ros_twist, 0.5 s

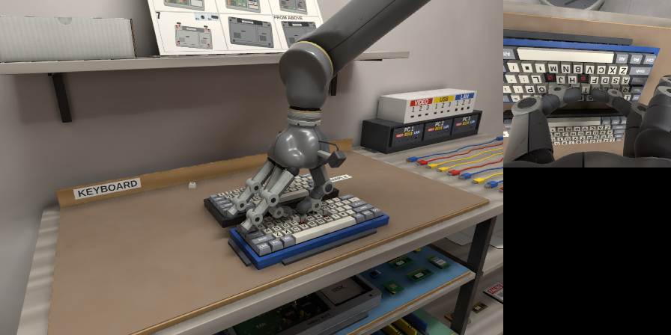R 504 -124 50, 3 8 -100, 37 92 9, 15, tips 0 -22 157, 30 123 159, 0 17 159, -30 122 159. Base. Camera 203 349 352, 61 -71 -35, -76 -65 -2

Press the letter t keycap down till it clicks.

twist: {linear: {x: 0.000, y: 0.000, z: -0.007}, angular: {x: 0.00, y: 0.00, z: 0.00}}
gripper: {position: 0.012}
thumb: {thumb_x: 0.000, thumb_y: 0.005, thumb_z: 0.000}
index: {index_x: 0.000, index_y: -0.001, index_z: 0.000}
middle: {middle_x: 0.000, middle_y: -0.002, middle_z: 0.001}
ring: {ring_x: 0.000, ring_y: -0.002, ring_z: 0.002}
cmd_vel: {linear: {x: 0.000, y: 0.000}, angular: {z: 0.000}}
